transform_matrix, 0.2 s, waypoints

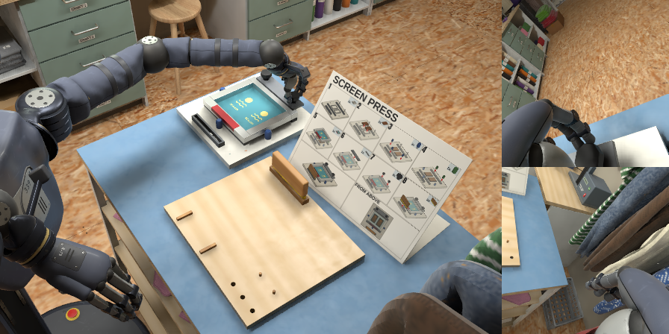R 362 -201 1199, 0 0 -100, 100 0 0, 96, tips 15 -12 123, 21 106 124, 4 106 125, -13 107 122, -28 104 102. L 602 659 946, 0 0 -100, -51 -86 0, 31, tips 15 -24 124, 23 -70 125, 6 -70 125, -10 -40 65, -21 -39 59. Base. Camera 659 -585 1933, -10 68 -72, 99 15 0
right matrix: 0.000 1.000 0.000 0.362 1.000 0.000 0.000 -0.201 0.000 0.000 -1.000 1.199; gripper: 0.096; thumb: 0.015 -0.012 0.123; index: 0.021 0.106 0.124; middle: 0.004 0.106 0.125; ring: -0.013 0.107 0.122; little: -0.028 0.104 0.102
left matrix: 0.861 -0.509 0.002 0.602 -0.509 -0.861 0.000 0.659 0.002 -0.001 -1.000 0.946; gripper: 0.031; thumb: 0.015 -0.024 0.124; index: 0.023 -0.070 0.125; middle: 0.006 -0.070 0.125; ring: -0.010 -0.040 0.065; little: -0.021 -0.039 0.059
base: 0.000 0.000 0.000

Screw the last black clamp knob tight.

left matrix: 0.635 -0.772 0.002 0.601 -0.772 -0.635 -0.001 0.660 0.002 -0.001 -1.000 0.946; gripper: 0.032; thumb: 0.014 -0.024 0.124; index: 0.024 -0.070 0.125; middle: 0.006 -0.070 0.126; ring: -0.010 -0.040 0.067; little: -0.021 -0.039 0.060
